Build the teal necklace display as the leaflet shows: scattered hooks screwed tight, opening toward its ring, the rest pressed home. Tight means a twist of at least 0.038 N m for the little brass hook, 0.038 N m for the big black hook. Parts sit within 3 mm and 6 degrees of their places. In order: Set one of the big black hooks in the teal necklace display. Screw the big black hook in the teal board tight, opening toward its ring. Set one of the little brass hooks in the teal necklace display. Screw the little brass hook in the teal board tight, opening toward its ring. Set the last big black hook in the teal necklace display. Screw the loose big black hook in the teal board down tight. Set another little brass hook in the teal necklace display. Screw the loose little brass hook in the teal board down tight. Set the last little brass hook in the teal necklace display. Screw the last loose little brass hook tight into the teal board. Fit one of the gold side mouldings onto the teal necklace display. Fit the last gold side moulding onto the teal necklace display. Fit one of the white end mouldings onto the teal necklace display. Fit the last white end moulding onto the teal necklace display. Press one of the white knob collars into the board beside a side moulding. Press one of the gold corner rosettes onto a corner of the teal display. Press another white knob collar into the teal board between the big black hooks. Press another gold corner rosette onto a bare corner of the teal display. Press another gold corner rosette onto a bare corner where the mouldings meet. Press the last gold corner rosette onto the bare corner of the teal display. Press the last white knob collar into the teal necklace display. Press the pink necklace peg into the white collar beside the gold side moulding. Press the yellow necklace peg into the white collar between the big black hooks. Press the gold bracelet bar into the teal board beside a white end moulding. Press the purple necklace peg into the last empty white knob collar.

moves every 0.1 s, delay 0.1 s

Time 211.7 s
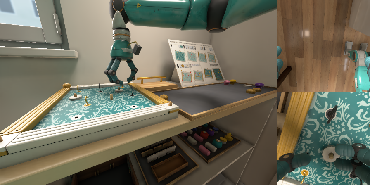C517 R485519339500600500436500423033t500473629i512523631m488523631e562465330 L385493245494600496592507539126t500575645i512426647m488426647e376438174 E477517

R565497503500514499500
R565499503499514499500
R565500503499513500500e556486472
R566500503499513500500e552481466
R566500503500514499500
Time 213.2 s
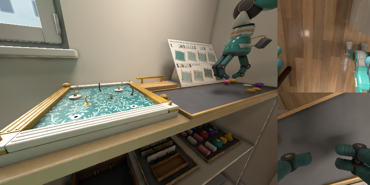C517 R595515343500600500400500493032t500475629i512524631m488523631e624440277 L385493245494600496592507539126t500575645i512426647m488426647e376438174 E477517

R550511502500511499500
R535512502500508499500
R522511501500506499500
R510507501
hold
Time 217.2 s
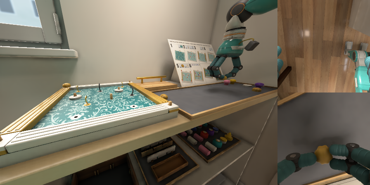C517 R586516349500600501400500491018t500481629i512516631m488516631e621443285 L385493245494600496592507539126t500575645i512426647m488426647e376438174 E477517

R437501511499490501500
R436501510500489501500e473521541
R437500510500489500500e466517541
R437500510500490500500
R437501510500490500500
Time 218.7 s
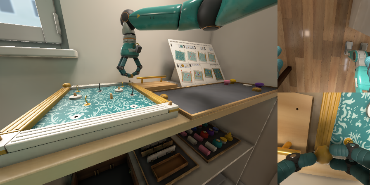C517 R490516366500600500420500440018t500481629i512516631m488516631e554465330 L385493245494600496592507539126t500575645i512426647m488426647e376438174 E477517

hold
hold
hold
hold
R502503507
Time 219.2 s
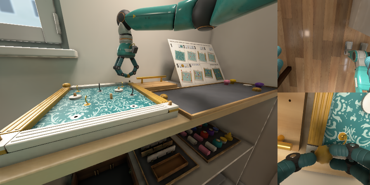C517 R485516366500600500421500439018t500481629i512516631m488516631e551465330 L385493245494600496592507539126t500575645i512426647m488426647e376438174 E477517

R504506513499500500500
R505510514
R504512512
R503511507
R501509502500500500500
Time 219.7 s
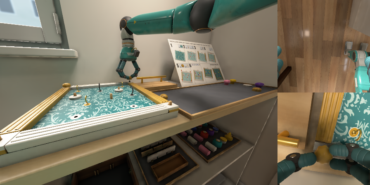C517 R487520372500600499421499439018t500481629i512516631m488516631e549467330 L385493245494600496592507539126t500575645i512426647m488426647e376438174 E477517

R500509500
R500511500
R500511500
R500515500
R500515500
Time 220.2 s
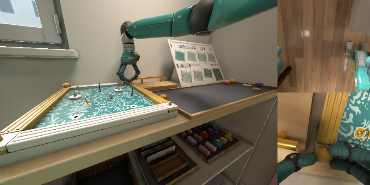C517 R487523373499600500421499439018t500481629i512516630m488516630e549468331 L385493245494600496592507539126t500575645i512426647m488426647e376438174 E477517

R501513500
R501509500
R501504500
R501502500
R501500500
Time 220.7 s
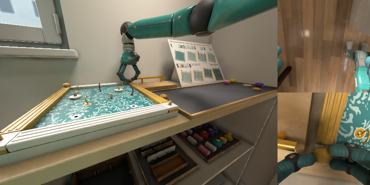C517 R487524372499600500421499439018t500480628i512515630m488515630e550468331 L385493245494600496592507539126t500575645i512426647m488426647e376438174 E477517

hold
hold
R500499500
R500498500
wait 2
Rt500506497i500495497m500495497
Rt500500499i500499500m500499500
Rt500498500i500502500m500502500
Rt500497500i500503500m500503500
Rt500496500i500505500m500505500
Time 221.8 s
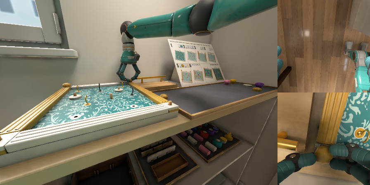C517 R487523372500600499421499439018t500481629i512516631m488516631e549468330 L385493245494600496592507539126t500575645i512426647m488426647e376438174 E477517

Rt500495500i500507500m500507500
hold
hold
hold
hold
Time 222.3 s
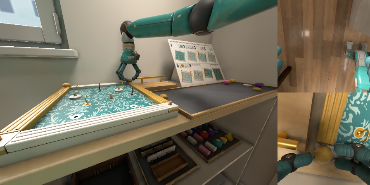C517 R487523372500600499421499439032t500475629i512523631m488523631e549468330 L385493245494600496592507539126t500575645i512426647m488426647e376438174 E477517

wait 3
R500499500
R500494500
R501486500
R508479499
R521474497
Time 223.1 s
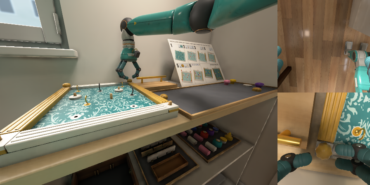C517 R488520372500600499421499439032t500475629i512524631m488524631e549467330 L385493245494600496592507539126t500575645i512426647m488426647e376438174 E477517

R538477495e539484498
R553488493e553491495
R562496491e560495490
R564500491
R564499491
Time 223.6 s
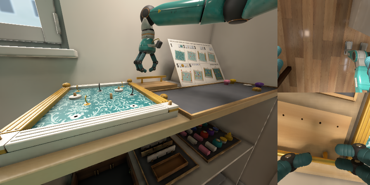C517 R514511368500600500421500439032t500475629i512524631m488524631e572461328 L385493245494600496592507539126t500575645i512426647m488426647e376438174 E477517

R564500491
R564500490
R564500491
R564500491
R564500491
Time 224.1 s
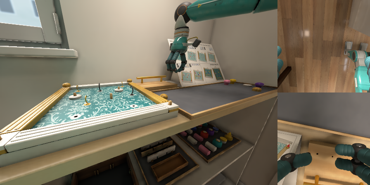C517 R549511363499600500421499439032t500475629i512524631m488524631e601457313 L385493245494600496592507539126t500575645i512426647m488426647e376438174 E477517

R564500491
R564500491
R564500491
R564500491
R564500490500500499500
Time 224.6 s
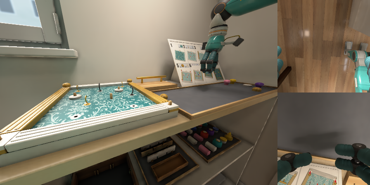C517 R584511358499600499421499439032t500475629i512524631m488524631e618448293 L385493245494600496592507539126t500575645i512426647m488426647e376438174 E477517

R564499490
R565500491e508490477
R565502491e507494481
R559508492
R551516492
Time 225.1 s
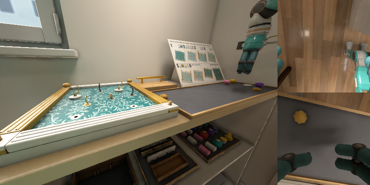C517 R616511353499600499421499439032t500475629i512524631m488524631e623441279 L385493245494600496592507539126t500575645i512426647m488426647e376438174 E477517

R538520494
R521518497
R509514499
hold
hold
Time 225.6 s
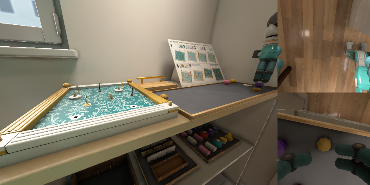C517 R633521350500600499421499439032t500475629i512524631m488524631e623442279 L385493245494600496592507539126t500575645i512426647m488426647e376438174 E477517

hold
R499506500501499500500
R499513500
R499517500
R499517500
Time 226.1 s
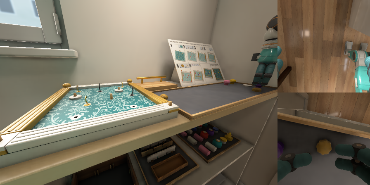C517 R633523350500600500421500438032t500475629i512524631m488524631e623442279 L385493245494600496592507539126t500575645i512426647m488426647e376438174 E477517

R500514500
R500511500
hold
hold
R500500500
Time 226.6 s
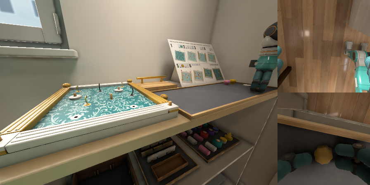C517 R633530350500600500421500438032t500475629i512524631m488524631e623443281 L385493245494600496592507539126t500575645i512426647m488426647e376438174 E477517

Rt500509500i500491499m500491499
Rt500503500i500498499m500498499
Rt500506498i500496498m500495498
Rt500502500i500495500m500495500
Ri500496501m500496501
Rt500502501i500496501m500496501
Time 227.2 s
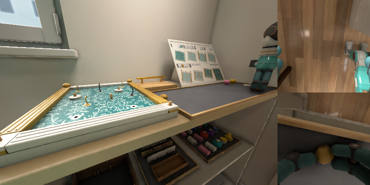C517 R633530350500600500421500438019t500481629i512518630m488517630e623443281 L385493245494600496592507539126t500575645i512426647m488426647e376438174 E477517

Rt500500499i500499499m500499499
Rt500504497i500496497m500496497
Rt500508495i500493496m500493496
Rt500506497i500495497m500495497
Rt500508497i500493497m500494497
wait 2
R500492500
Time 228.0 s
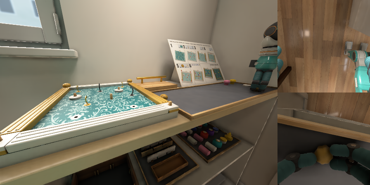C517 R633530350500600500421500438018t500481629i512516630m488516630e623443281 L385493245494600496592507539126t500575645i512426647m488426647e376438174 E477517

R497484498
R484477494500498499500
R469475488500495499500
R454481483500494500500e503490481
R444491481500493501500t500508496e502494486
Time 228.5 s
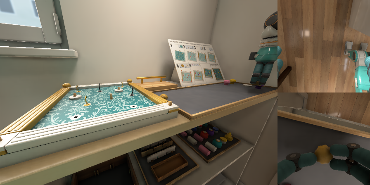C517 R626521347501600501424501435018t500481629i512516630m488516630e623439276 L385493245494600496592507539126t500575645i512426647m488426647e376438174 E477517

R439497481500492501500t500510495i500491496m500492497e500496494
R438500481499493500500t500511494m500491496e500498499
R438500482499493500500i500490495e499502506
R438501482499493501500t500509496i500491496e498505511
R438501481500493501500t500505498i500493498m500500502e497508516
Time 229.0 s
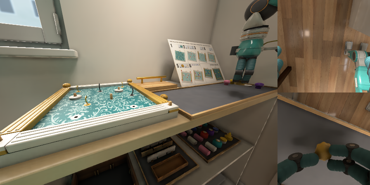C517 R596518338501600501432501426012t500484628i512515630m488512629e624437273 L385493245494600496592507539126t500575645i512426647m488426647e376438174 E477517

R437501481500492501500t500502499i500495498m500506504
R437500481499492501500t500500499i500497499m500509507
R438501481499493501500i500497498
R438501480500493500500m500506505
R439501478500493500500m500501501
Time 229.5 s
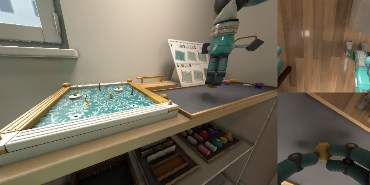C517 R559518327501600500444501417013t500484629i512514631m488513630e620444287 L385492245494600496592507539126t500575645i512426647m488426647e376438174 E477517

R439501476500493501500m500497499e467524549
R440501475499493501500i500498499m500496498
R441500472499492500500
R443501469500493500500
R443500468500493501500m500498499
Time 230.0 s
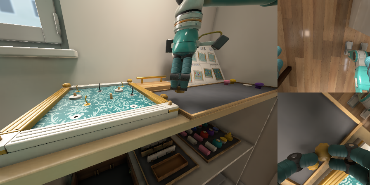C517 R529519315501600500455501411014t500483629i512514630m488514631e600458314 L385493245494600496592507539126t500575645i512426647m488426647e376438174 E477517

R443500468499493501500e429513530
R443501468499493500500
R443501467500492500500
R444501467500492501500
R443500468500492501500
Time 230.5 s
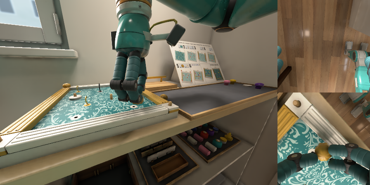C517 R495519296501600500470501405014t500483629i512514630m488513631e561466330 L385493245494600496592507539126t500575645i512426647m488426647e376438174 E477517

R444500468499493501500
R444500468499493501500
R448501471500493501500e442497482
R456500475500494501500
R467500481500496501500
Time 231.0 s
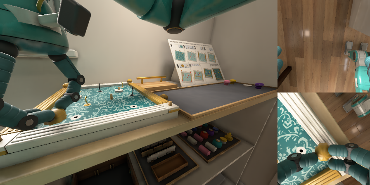C517 R464520280501600500483501401014t500483629i512514630m488513631e523467325 L385493245494600496592507539126t500575645i512426647m488426647e376438174 E477517

R479500488500497501500
R490500494
hold
hold
hold
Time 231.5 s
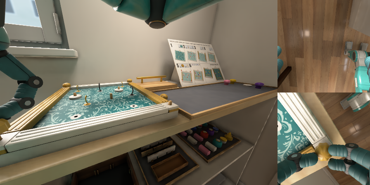C517 R454519274501600500488500401014t500483629i512514630m488513631e512466320 L385493245494600496592507539126t500575645i512426647m488426647e376438174 E477517

hold
R502500507499498498500
R505500515499495496500
R508500525498492494500
R511501532498489492500
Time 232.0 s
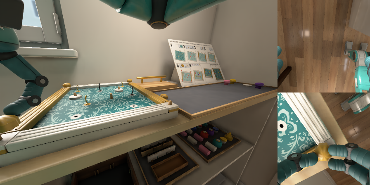C517 R455519276502600500490500401014t500483629i512514630m488513631e514467321 L385493245494600496592507539126t500575645i512426647m488426647e376438174 E477517

R512503534498488491500e512496506
R511506533499489491500m500498499e509488504
R508507525500491493500e505490502
R505507515500494496500
R502505507500497498500
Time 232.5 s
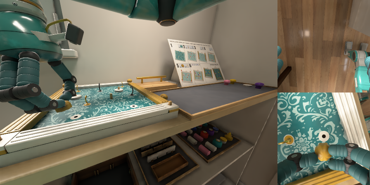C517 R461521293518598498510496401014t500483629i512514630m488513631e519464323 L385493245494600496592507539126t500575645i512426647m488426647e376438174 E477517

hold
hold
hold
R500502500
R500504500
R500505500
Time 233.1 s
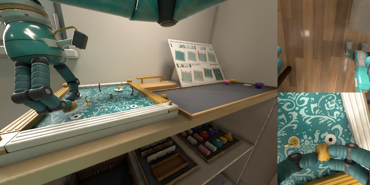C517 R462523295520598499513496401014t500483629i512514630m488513631e520464323 L385493245494600496592507539126t500575645i512426647m488426647e376438174 E477517

R500505499
R500505499
R500506500
R500500500m500498498
Rt500502500
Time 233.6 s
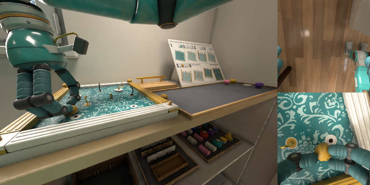C517 R462525295520598499513496401014t500483628i512514630m488513630e520466323 L385493245494600496592507539126t500575645i512426647m488426647e376438174 E477517

Ri500498500
hold
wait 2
Rm500498499
Rt500501500i500499500m500499500
Rt500499500i500501500m500501500
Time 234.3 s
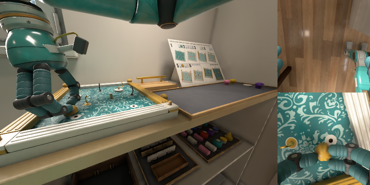C517 R462525295520598499513496401014t500483629i512514630m488513630e520466323 L385493245494600496592507539126t500575645i512426647m488426647e376438174 E477517

Rt500498500i500502500m500502500
Rt500496500i500504500m500504500
Rt500495500i500505500m500505500
Rt500490502i500510501m500509500
Rt500489503i500511501
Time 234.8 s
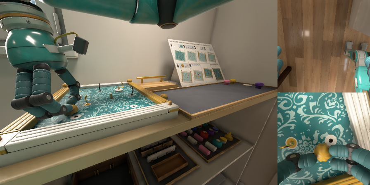C517 R462525295520598499513496401018t500481627i512516629m488517630e520465323 L385493245494600496592507539126t500575645i512426647m488426647e376438174 E477517

Rt500490503i500509501
R500500501i500503500
Rt500494502i500499500
hold
hold
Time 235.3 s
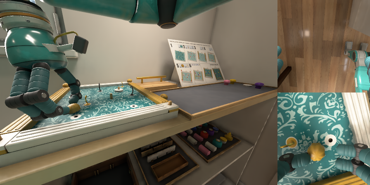C517 R461525295520598499513496401035t500473629i512525630m488524630e520465323 L385493245494600496592507539126t500575645i512426647m488426647e376438174 E477517

Rt500498501
hold
R500500500t500499502
R500499500t500500502
R500494500
R501489500t500500501
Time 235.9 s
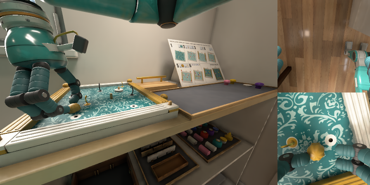C517 R461524295520598499513496401035t500472630i512524630m488524630e520465323 L385493245494600496592507539126t500575645i512426647m488426647e376438174 E477517

R501485500500500503500t500501500
R500485500500500507500t500502500
R501488500501500510500
R501493500501500511500t500502499
R501496500500500510500
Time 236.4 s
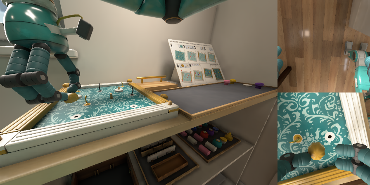C517 R462518295511599500513498401034t500473631i512524630m488524630e524462325 L385493245494600496592507539126t500575645i512426647m488426647e376438174 E477517

R501497500500500507500
Rt500501499
hold
hold
hold
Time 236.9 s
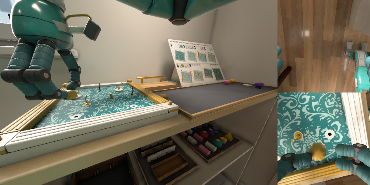C517 R462516295500600500513500401032t500475629i512524630m488524630e529462327 L385493245494600496592507539126t500575645i512426647m488426647e376438174 E477517

hold
R500496500
R500493500
R500495500
hold
R500500500
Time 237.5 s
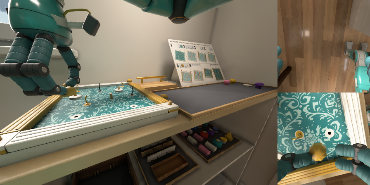C517 R462514295500600500513500401032t500475629i512524630m488524630e529461327 L385493245494600496592507539126t500575645i512426647m488426647e376438174 E477517

hold
Rt500499501i500500501
Rt500494506i500506506m500506506
Rt500480515i500521515m500521515
Rt500462516i500539516m500539516
Rt500462511i500543510m500543510
Rt500469503
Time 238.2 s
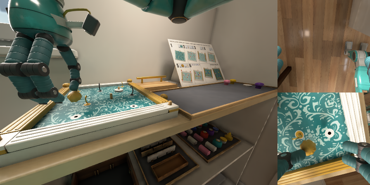C517 R462514295500600500513500401069t500457643i512543644m488543644e529461327 L385493245494600496592507539126t500575645i512426647m488426647e376438174 E477517

Rt500483499i500515499m500515499
Rt500490497
Rt500494498
Rt500496498
hold
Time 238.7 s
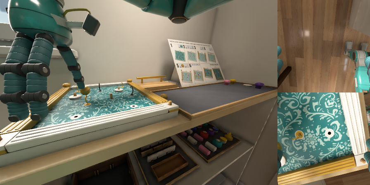C517 R462514295500600500513500401126t500424645i512574647m488574647e529461327 L385493245494600496592507539126t500575645i512426647m488426647e376438174 E477517

hold
Rt500501500
Rt500502501
Rt500503501
hold
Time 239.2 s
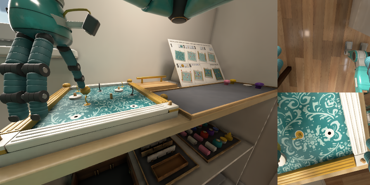C517 R462514295500600500513500401126t500422644i512574647m488574647e529461327 L385493245494600496592507539126t500575645i512426647m488426647e376438174 E477517

hold
hold
hold
hold
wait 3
R500494500t500501501i500495500m500495500
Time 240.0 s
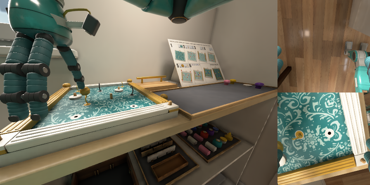C517 R462514295500600500513500401126t500425645i512574647m488574647e529461327 L385493245494600496592507539126t500575645i512426647m488426647e376438174 E477517

R499488500t500501500i500488500m500488500
R497487499
R494491499i500490500m500489500
R495495499i500490499m500489499
Ri500489500m500489500
